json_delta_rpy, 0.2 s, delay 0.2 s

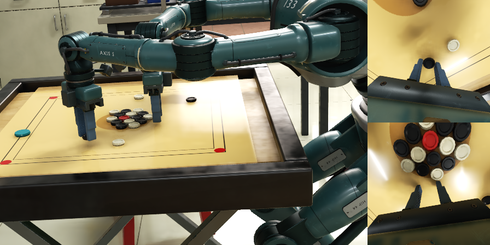R 461 21 19, 0 0 -100, 0 -100 0, 37. L 618 164 32, 0 0 -100, -64 77 0, 30. Base. Camera 330 1510 527, 4 -94 -34, -100 -2 -7

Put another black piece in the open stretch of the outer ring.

{"right": {"position": {"x": -16.1, "y": -28.2, "z": 7.7}, "rotation": {"roll": -0.1, "pitch": -2.4, "yaw": 0.1}, "grip": 0.38}, "left": {"position": {"x": -1.7, "y": -25.5, "z": 0.0}, "rotation": {"roll": 0.0, "pitch": 0.0, "yaw": -1.6}}}
